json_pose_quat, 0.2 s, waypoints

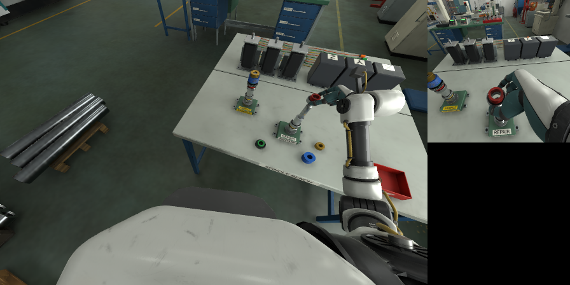R 570 -373 261, 37 52 -77, 82 -58 0, 29, tips 16 17 124, 15 76 125, 6 45 63, -10 43 56, -22 42 51. Base. Camera 58 2 693, 50 6 -86, 11 -99 0
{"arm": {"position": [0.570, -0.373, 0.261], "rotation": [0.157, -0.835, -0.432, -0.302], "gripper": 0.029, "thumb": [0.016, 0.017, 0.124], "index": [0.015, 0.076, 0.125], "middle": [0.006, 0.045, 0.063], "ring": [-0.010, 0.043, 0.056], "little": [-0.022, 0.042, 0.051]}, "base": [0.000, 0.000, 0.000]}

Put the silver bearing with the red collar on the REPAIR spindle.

{"arm": {"position": [0.568, -0.374, 0.231], "gripper": 0.013, "thumb": [0.018, 0.042, 0.118], "index": [0.017, 0.051, 0.119]}, "base": [0.000, 0.001, 0.000]}
